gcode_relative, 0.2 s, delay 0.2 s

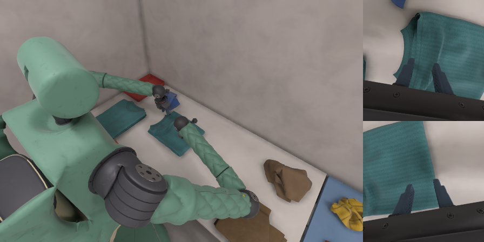R 618 31 121, 34 8 -94, -1 -100 -8, 40. L 687 290 131, 19 -3 -98, 0 -100 3, 37. Base. Camera -3 -470 1124, 51 45 -73, 66 -75 0

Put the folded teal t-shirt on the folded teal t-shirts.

T1 G91 G1 X-14.2 Y1.0 Z-7.6 A1.2 B-0.6 C0.0 S45.0
T2 G91 G1 X20.8 Y-36.7 Z-5.4 A2.1 B1.0 C-0.1 S42.2
